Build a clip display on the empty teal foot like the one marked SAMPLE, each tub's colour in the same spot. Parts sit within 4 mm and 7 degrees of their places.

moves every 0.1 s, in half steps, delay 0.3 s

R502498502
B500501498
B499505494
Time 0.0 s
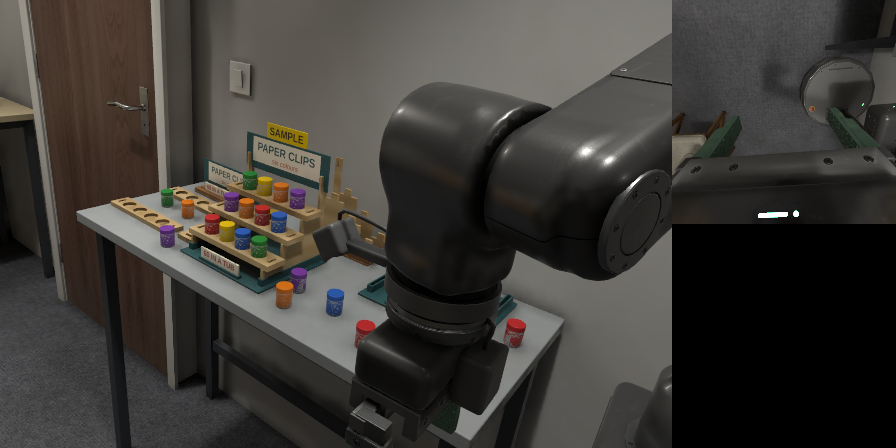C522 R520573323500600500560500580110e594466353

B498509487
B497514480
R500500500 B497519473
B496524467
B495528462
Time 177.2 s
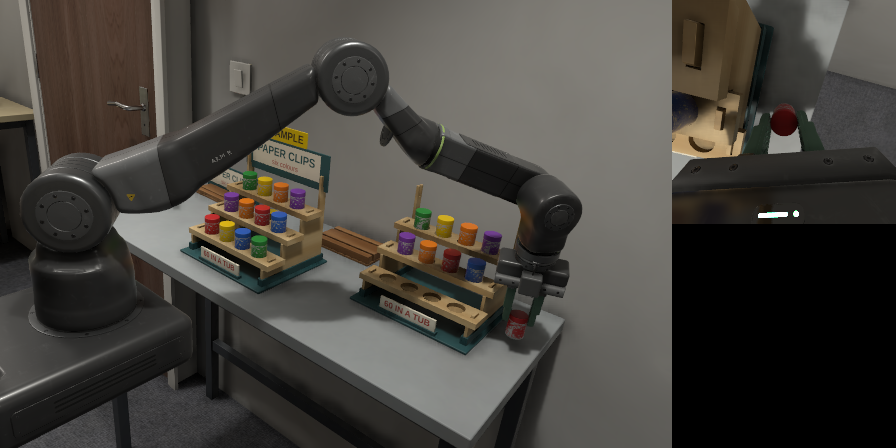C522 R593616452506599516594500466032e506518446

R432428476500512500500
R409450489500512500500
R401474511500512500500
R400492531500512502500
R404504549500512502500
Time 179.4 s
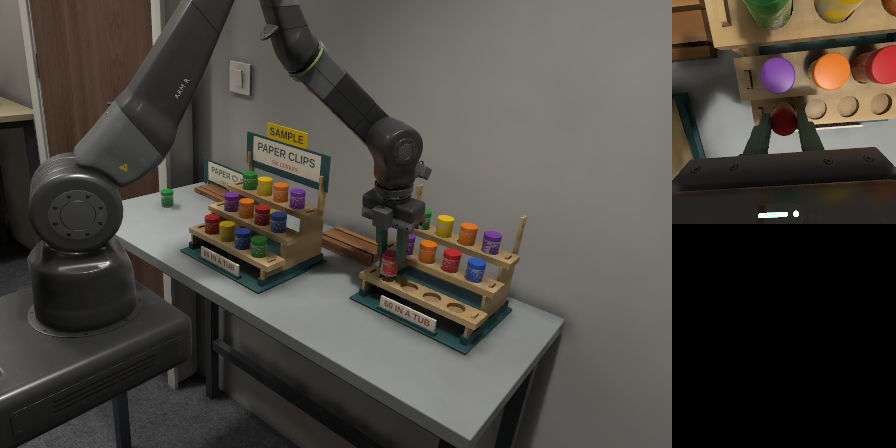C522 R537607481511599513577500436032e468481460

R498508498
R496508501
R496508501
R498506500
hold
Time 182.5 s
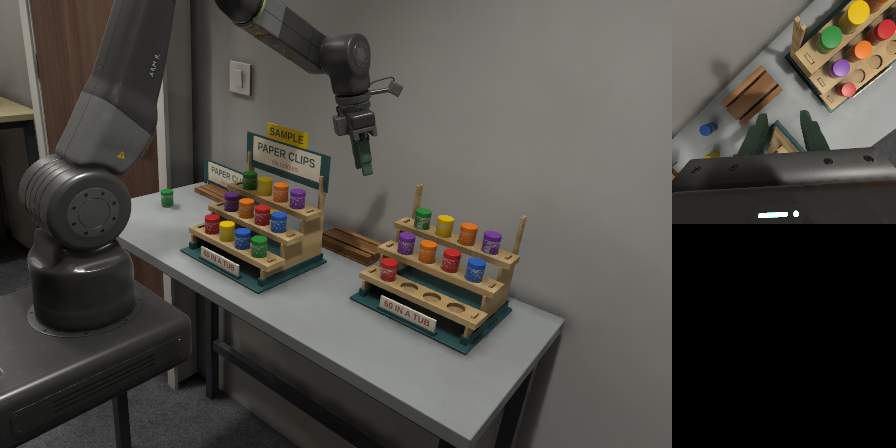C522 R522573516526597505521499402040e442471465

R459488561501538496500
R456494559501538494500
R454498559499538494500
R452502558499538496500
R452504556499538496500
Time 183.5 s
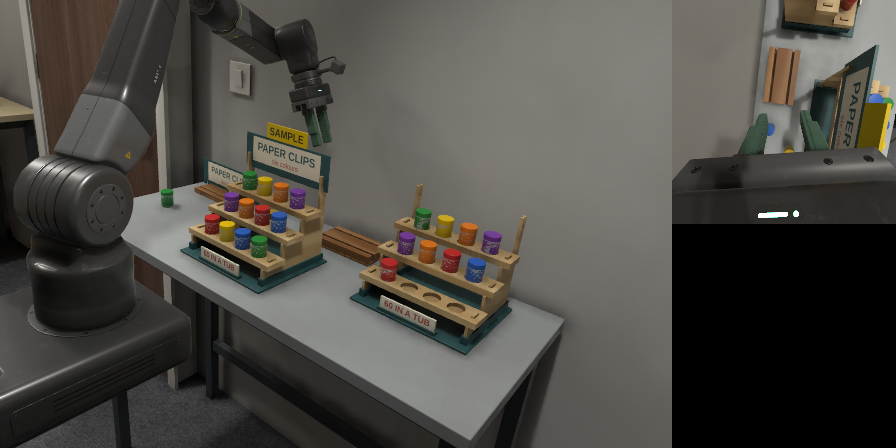C522 R499571550532593483452500412040e435480488

R431558528497536496500
R436574520497534496500
R443588511498528498500
R458598502498520500500
R473602496500514500500
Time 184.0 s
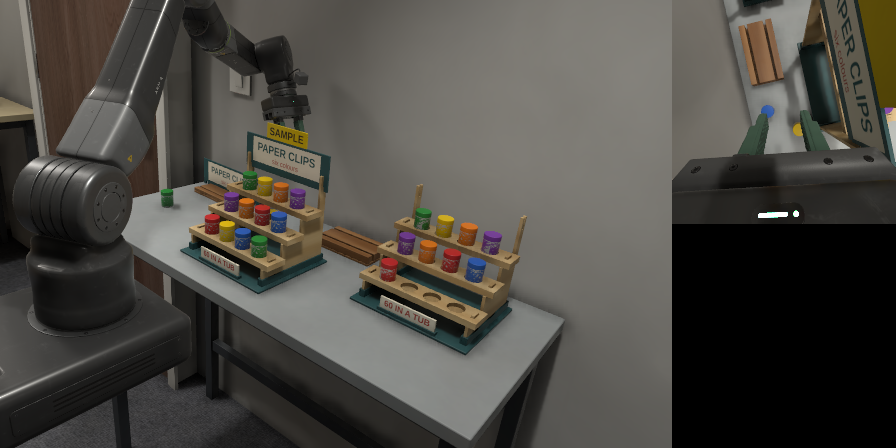C522 R480583562526591468422500437040e429492506

R485596496
R493580497500502500500
R498554498
R502522498
R501502496
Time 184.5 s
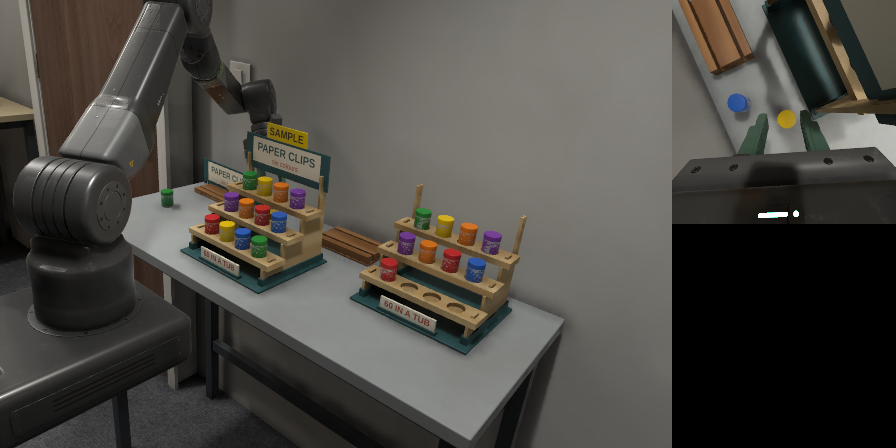C522 R471608563522590463414500449040e429502515

hold
R500498498
hold
hold
R502498498
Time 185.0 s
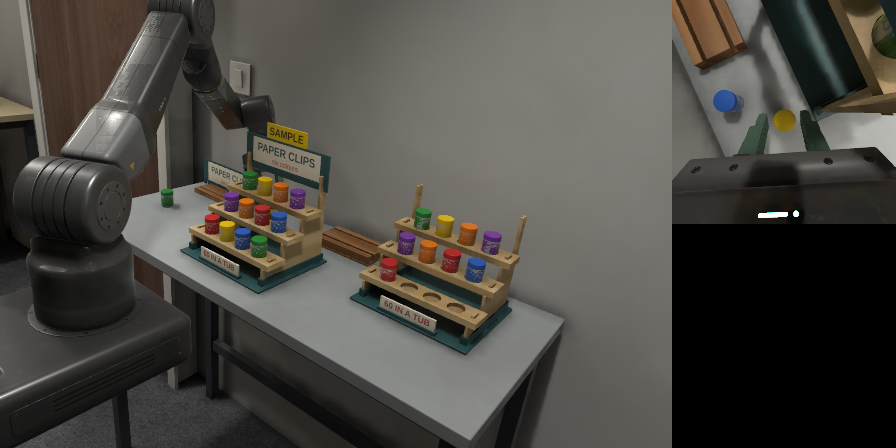C522 R471615563522590463414500449040e429505517

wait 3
R501516496502500500504
R501532496
R501538496
R499532496
R499520496
hold
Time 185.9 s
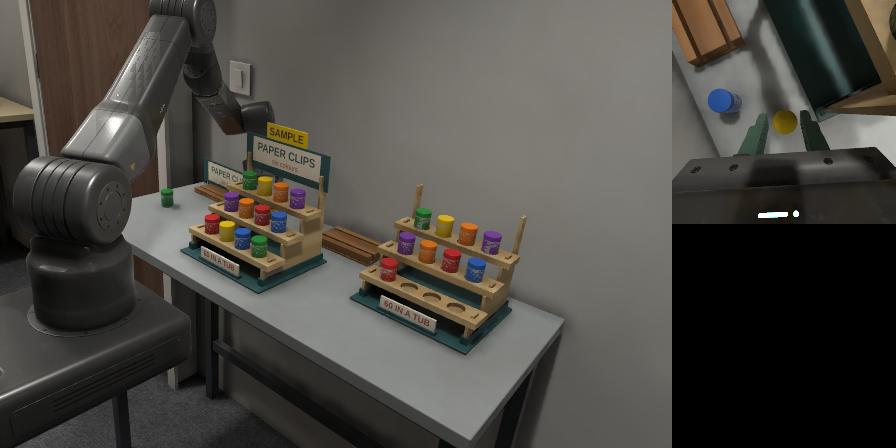C522 R471619563522591464414500449040e430507518

hold
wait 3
R502498498500500502485
hold
R500498498
hold
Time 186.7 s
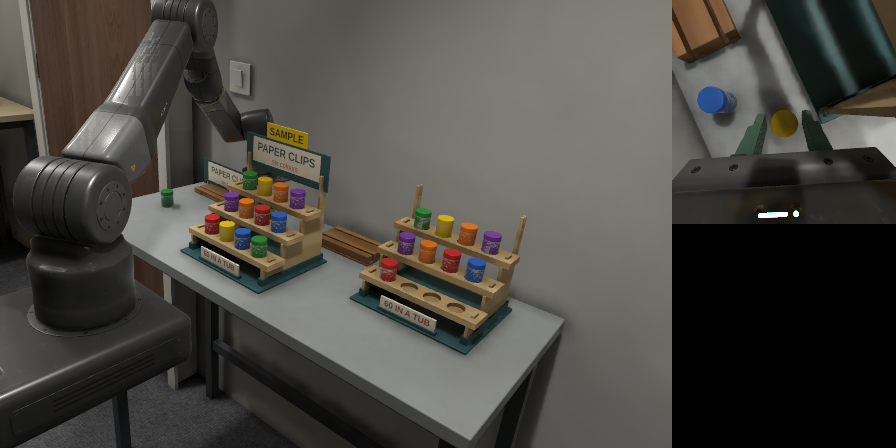C522 R471623563522591464414500449044e430510520

hold
hold
R502480498
R502450498
R499420496
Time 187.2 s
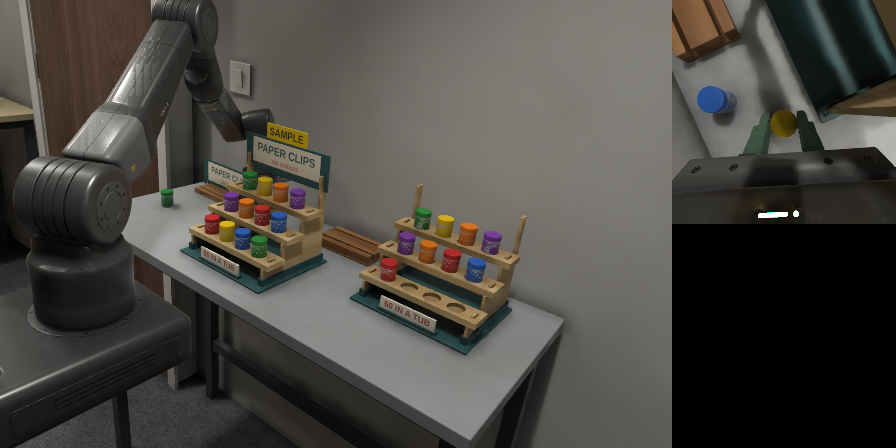C522 R471623563521591464414499449032e430510520

R501402496
R508394497500496500500
R520396499500492500500
R538400494500486498500
R555408488500478498500
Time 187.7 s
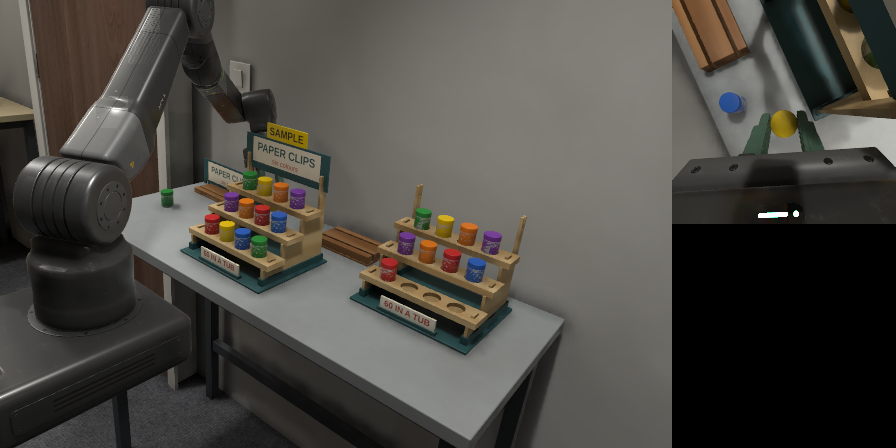C522 R472605562521591464414500448032e429499512

R565418478500470500500
R572432467500466500500
R572446457500464500500
R570456451500464498500
R565466446500462498500
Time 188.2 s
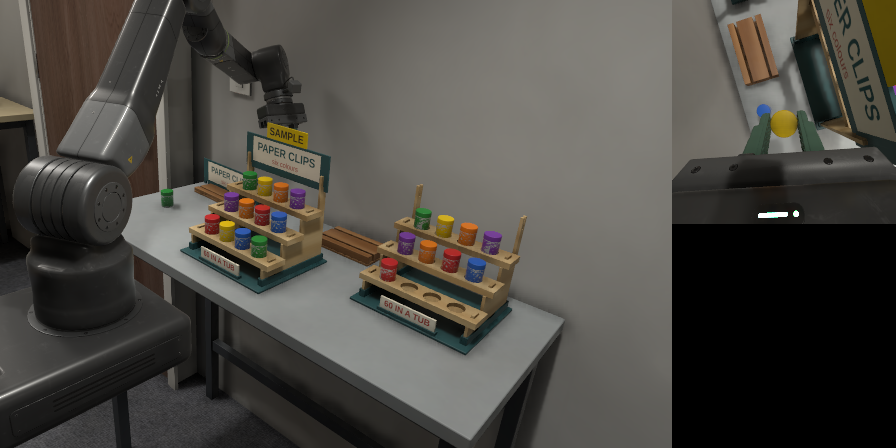C522 R483583561527591468424500435032e431491503

R562474442500462500500
R560478440500464500500
R556484439500464500500
R551488436500464498500
R551492434500464498500
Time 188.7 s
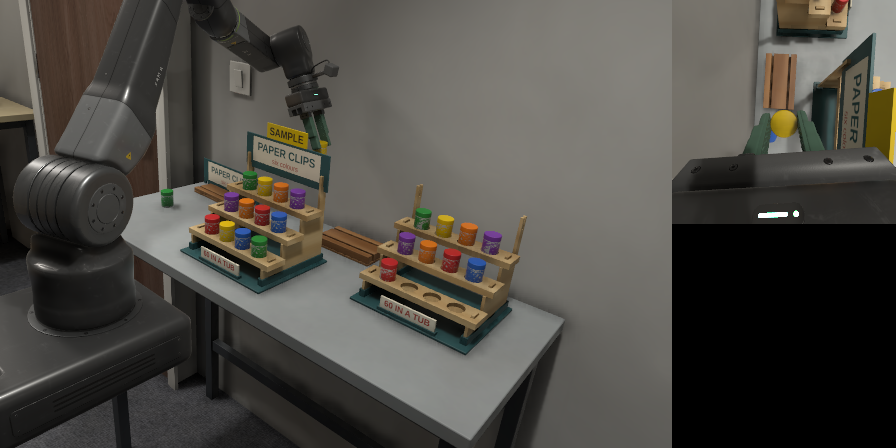C522 R501572547536591480451500413032e435480489

R549496434500464500500
R547498434500464500500
R545502433500464500500
R544506431500462500500
R542508431500462498500
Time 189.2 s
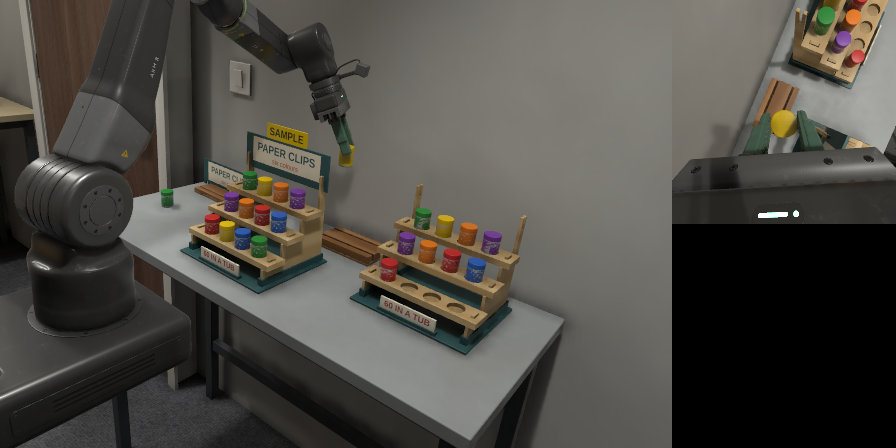C522 R516569531541591493483500401032e438473474

R540510431500464498500
R538514432500464500500
R538518430498464500500
R538520430498462498500
R536524428500462498500
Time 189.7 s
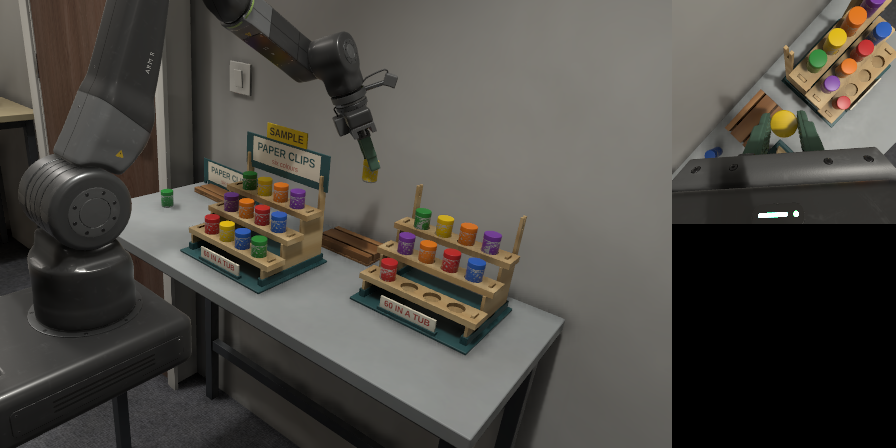C522 R528571512542591508518500402032e440469462

R536530428500464500500
R534536428498464500500
R534546428498462500500
R532556429500462500500
R529568435500466500500
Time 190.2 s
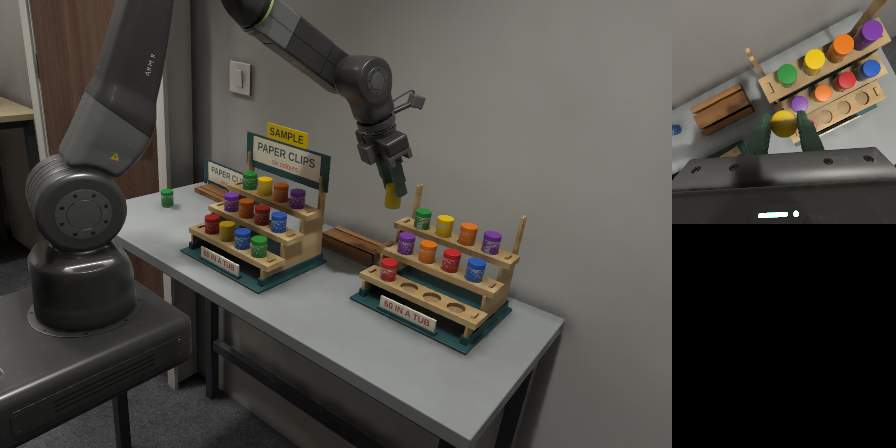C522 R539578493537590522550500414032e447470455

R523580448500472498500
R513582466498482498500
R504574483498492500500
R497550496
R496520501
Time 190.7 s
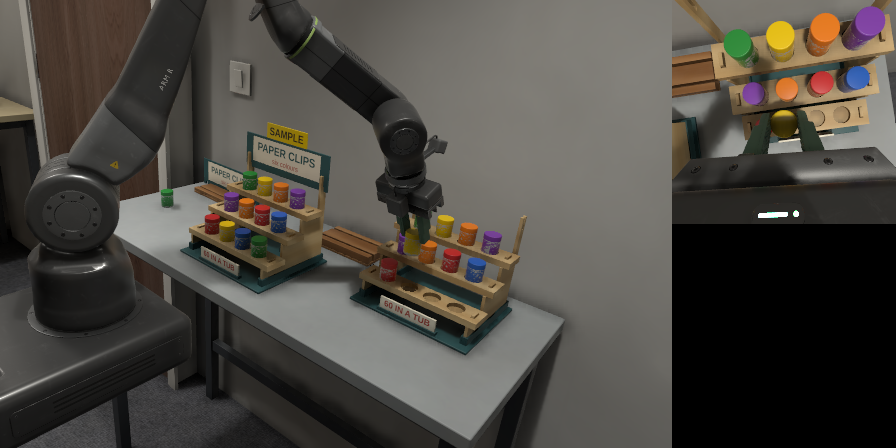C522 R548598475528590532576500435032e468478450

hold
R498498498
hold
R496500501
R494502501
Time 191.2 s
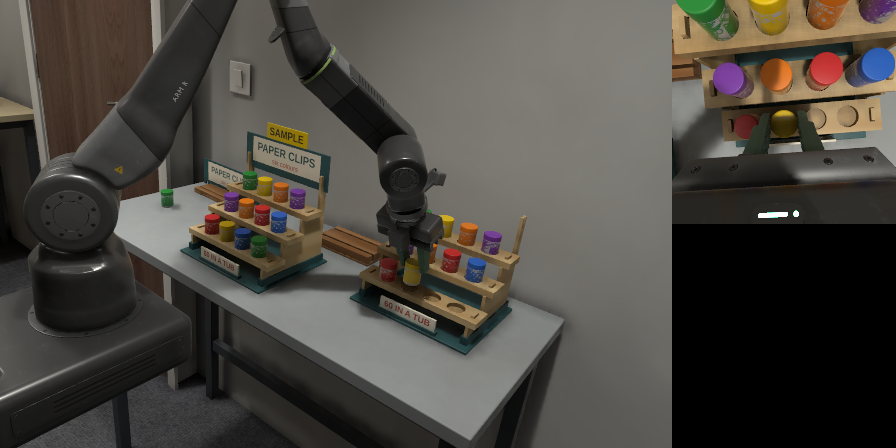C522 R548607474527591532577500436032e472481451

R494506499
R496508499502498498500
R498506500
R498506500500500500500
R498506500
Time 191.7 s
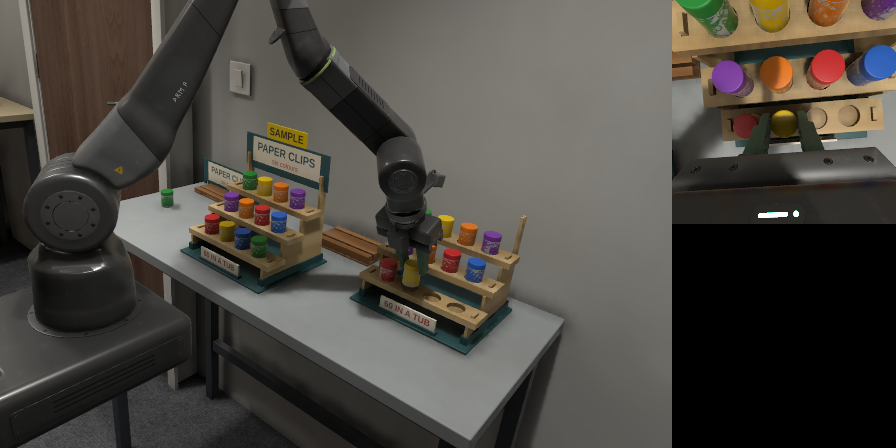C522 R548608474527591532577500436032e473482451

R496506501
R496506499
R496508499
R498506498
R498502500
